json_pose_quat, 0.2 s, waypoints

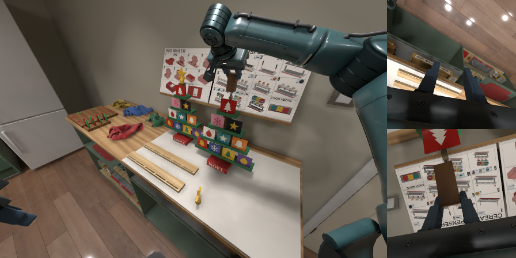R 577 -290 484, 52 -61 -60, 76 65 -1, 30. L 341 315 259, 19 -11 -97, 49 87 0, 42. Base. Head -14 32. Camera 116 -22 567, 82 -20 -53, -24 -97 0
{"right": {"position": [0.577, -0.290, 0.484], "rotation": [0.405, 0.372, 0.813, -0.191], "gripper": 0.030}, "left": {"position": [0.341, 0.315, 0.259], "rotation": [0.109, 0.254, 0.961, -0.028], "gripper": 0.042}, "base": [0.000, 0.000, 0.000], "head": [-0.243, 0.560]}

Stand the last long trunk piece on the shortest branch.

{"right": {"position": [0.585, -0.297, 0.483], "rotation": [0.413, 0.369, 0.811, -0.187], "gripper": 0.000}}
